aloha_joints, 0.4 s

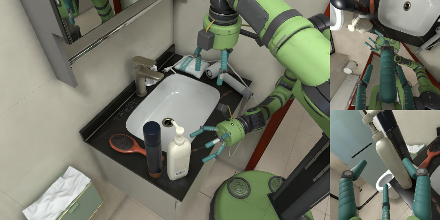R joints -21 14 -29 128 131 19 48, 440 -57 147, 95 30 0, 30 -95 0, 89. L joints 120 -12 -86 61 -63 102 -104, 402 -137 386, -1 0 -100, -1 -100 0, 73. Torso joints 763. Camera 629 317 791, -13 -65 -75, -98 22 -1
[2.090, -0.214, -1.492, 1.064, -1.097, 1.775, -1.807, 0.72, -0.368, 0.244, -0.505, 2.228, 2.294, 0.339, 0.841, 0.88, 0.763]

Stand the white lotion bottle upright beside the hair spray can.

[2.090, -0.214, -1.492, 1.066, -1.097, 1.775, -1.805, 0.72, -0.295, 0.374, -0.715, 2.270, 2.389, 0.342, 0.798, 0.88, 0.763]
